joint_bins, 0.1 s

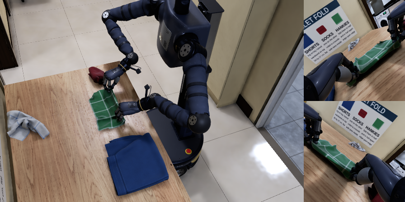R joints 63 29 -113 123 -15 -76 105, 428 6 836, 36 22 -91, 87 27 41, 0, tips 13 40 124, 22 48 125, 3 48 125, -12 47 122, -28 49 109. L joints 36 70 -89 133 -29 -55 102, 413 201 836, 40 -15 -90, -90 13 -42, 0, tips 14 -38 125, 22 -51 126, 5 -50 126, -13 -47 122, -27 -49 109. Torso joints 699. Base. Camera 628 1166 2046, -25 -62 -74, -95 31 6

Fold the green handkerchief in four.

123 128 125 129 119 124 129 0 128 128 128 128 128 128 128 128 128 128 128 128 128 128 128 122 128 127 129 117 125 133 0 128 128 128 128 128 128 128 128 128 128 128 128 128 128 128 128 128 128 128
